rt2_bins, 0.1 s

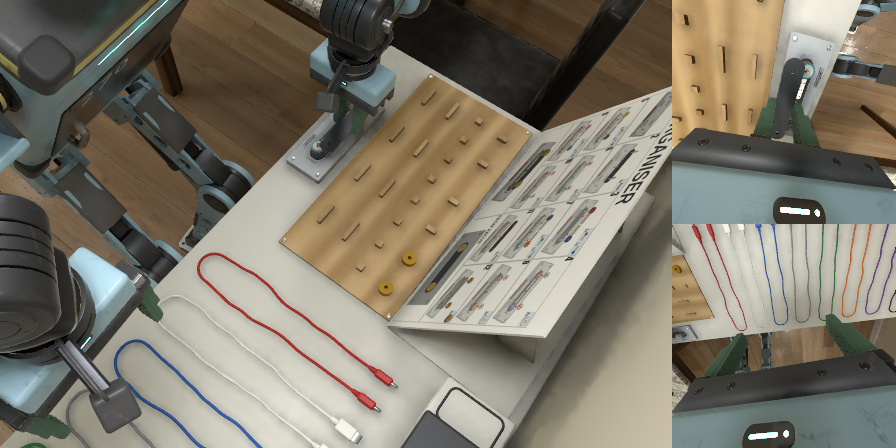R 425 -345 272, 0 1 -100, 0 -100 -1, 110. L 387 137 59, 0 -1 -100, -100 9 0, 23. Base. Camera 660 -363 813, -23 40 -89, 84 53 2

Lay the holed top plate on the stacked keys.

0 128 128 128 128 128 128 0 126 128 128 128 128 128 219 128 128 128
